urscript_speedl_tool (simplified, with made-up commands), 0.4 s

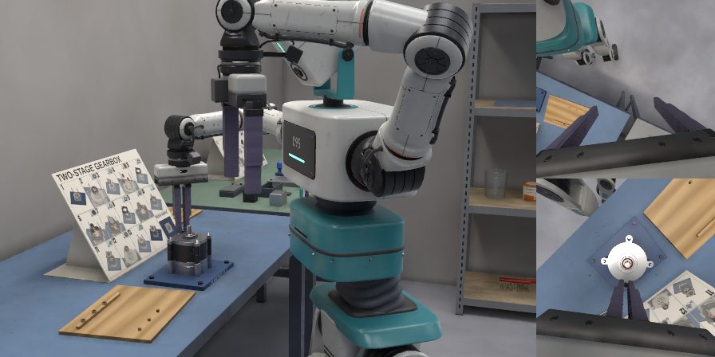R -220 487 1775, 0 100 0, -93 0 -38, 9. L -42 224 1120, 0 100 0, 28 0 -96, 128. Base. Camera 1450, 0 20 98, 100 0 0

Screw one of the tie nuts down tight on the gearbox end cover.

right: speedl(in_tool([0.000, 0.000, 0.000, -0.01, 0.01, 2.04]), a=5)
right: rq_move(255)
left: speedl(in_tool([0.000, 0.000, 0.000, 0.00, 0.00, 0.00]), a=5)
left: rq_move(0)
set_base([0.000, 0.000, 0.000])
